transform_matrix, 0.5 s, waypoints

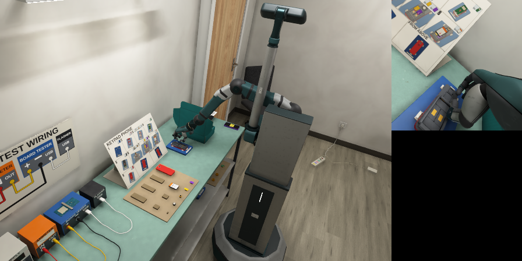R -61 653 49, -8 3 -100, -6 100 4, 5, tips 18 32 106, 18 62 107, 6 43 74. Base. Camera -1405 -77 1150, 76 35 -55, 47 -88 9
matrix: -0.995 -0.063 -0.075 -0.061 -0.066 0.997 0.034 0.653 0.073 0.039 -0.997 0.049; gripper: 0.005; thumb: 0.018 0.032 0.106; index: 0.018 0.062 0.107; middle: 0.006 0.043 0.074
base: 0.000 0.000 0.000

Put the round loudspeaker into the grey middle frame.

matrix: -0.994 -0.069 -0.084 -0.056 -0.072 0.997 0.033 0.654 0.081 0.039 -0.996 0.060; gripper: 0.006; middle: 0.006 0.044 0.074
